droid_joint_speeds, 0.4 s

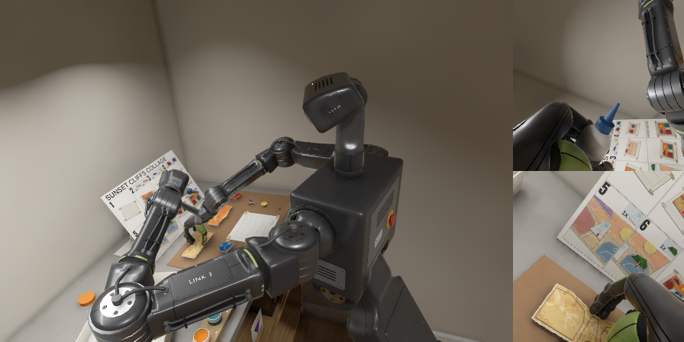R joints 86 8 -109 74 55 -50 70, 583 44 25, 0 1 -100, 96 28 0, 33, tips 15 22 125, 24 69 126, 6 71 125, -10 40 60, -21 40 55. L joints 92 66 -84 122 59 -22 4, 519 134 304, 71 -24 -66, -23 81 -54, 6, tips 15 -32 124, 21 -55 125, 4 -52 124, -13 -53 122, -27 -61 109. Torso joints 453. Base. Camera -222 634 769, 57 -69 -44, -80 -60 -9

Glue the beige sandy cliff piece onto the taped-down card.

[0.03, 0.03, 0.02, 0.06, 0.01, -0.03, 0.00, 0.81, 0.000, 0.000, 0.000, 0.000, 0.000, 0.000, 0.000, 0.000, 0.000, 0.000, 0.002, -0.005, -0.001, 0.003, -0.004, 0.00, 0.00, 0.00, 0.00, 0.00, 0.00, 0.00, 1.00, 0.000, 0.000, 0.000, 0.000, 0.000, 0.000, 0.000, 0.000, 0.000, 0.000, 0.000, 0.000, 0.000, 0.000, 0.000, 0.000, 0.000, 0.000, 0.000]
